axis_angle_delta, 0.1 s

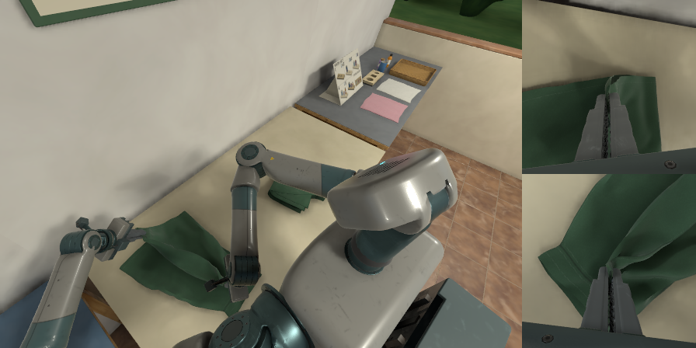R 295 154 87, 27 7 -96, 89 -41 21, 3. L 632 317 123, 32 -46 -83, 24 -81 54, 4. Base. Camera 58 263 955, 48 -45 -75, -64 -77 5

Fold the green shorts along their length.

right position: -0.4 1.2 -1.3; rotation: -0.27 -0.09 0.96 9.9; gripper: 0.0
left position: -0.6 1.8 -2.4; rotation: -0.96 0.00 -0.28 3.6; gripper: 0.6
